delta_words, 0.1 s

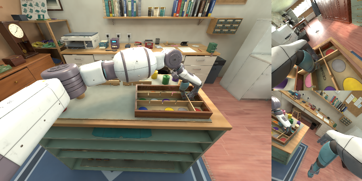R 579 94 209, 0 100 0, 7 0 100, 119, tips 21 -14 152, 30 130 154, 6 130 155. L 290 376 429, 8 100 -2, -100 8 3, 1, tips 21 -46 153, 29 -67 155, 6 -68 154. Base. Head 4 38. Camera 430, 0 61 79, 100 0 0

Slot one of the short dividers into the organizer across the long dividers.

R right 0t500500500i500500500 L down 2 close 1t500491497i500506498m500503498 B500500500 E499500
